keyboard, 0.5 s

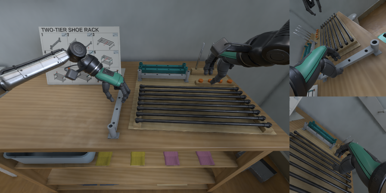R 231 222 364, 0 97 26, 0 -26 97, 30, tips 15 24 124, 24 69 125, 7 69 125, -10 40 66, -22 39 60. L -114 342 378, 4 100 -2, -100 4 -2, 32, tips 15 -24 124, 24 -70 125, 6 -71 126, -10 -41 61, -22 -40 55. Base. Head 0 27. Camera 402, 0 66 75, 100 0 0

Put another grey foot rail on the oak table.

R> w1 L> a18 r51 s2 i2 q14 l1 x1 ring 0 2 3 little 0 1 3
